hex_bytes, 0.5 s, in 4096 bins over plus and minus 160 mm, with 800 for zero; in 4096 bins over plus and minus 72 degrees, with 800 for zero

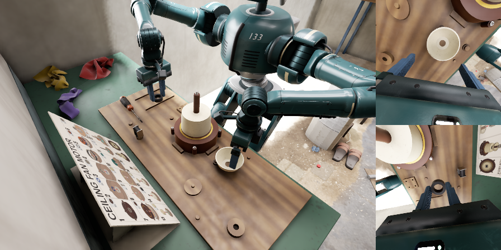R -118 467 621, 0 100 0, -77 0 -63, 35. L 162 541 416, -1 100 1, 50 0 87, 110. Base. Camera 1485, -1 71 71, 100 1 0

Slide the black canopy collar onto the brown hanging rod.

BE15704DC800800800B7D7F67FB7FE8077F8800000800800800
